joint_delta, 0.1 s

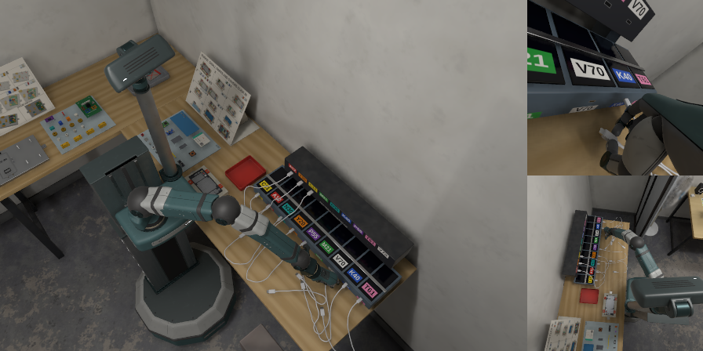R joints -34 69 70 5 0, 635 411 14, 0 0 -100, 83 56 0, 2, tips 18 34 106, 19 57 108, 6 44 63. Torso joints 711. Base. Camera 997 -148 1703, -46 34 -82, 63 77 -3

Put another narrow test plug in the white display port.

R500499503496507498t500506496i501491495m500500499 B500500500
